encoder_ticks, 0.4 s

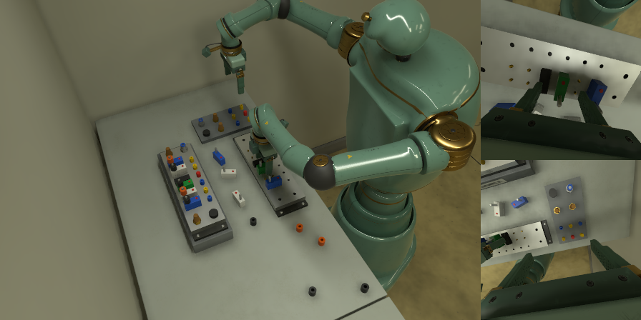R joints 106 67 -85 106 139 -124 76, 463 -361 1032, 0 0 -100, 11 -99 0, 110. L joints 91 -5 -96 77 113 -99 120, 445 -95 873, 0 0 -100, -11 99 0, 70. Torso joints 291. Camera 722 759 1920, -15 -64 -75, -96 28 -5
3251,2811,1078,3250,3625,638,2911,110,3079,1990,954,2926,3337,916,3414,70,291

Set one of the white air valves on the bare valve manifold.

3251,2810,1078,3249,3625,638,2912,110,3136,2017,979,2924,3407,877,3417,70,291
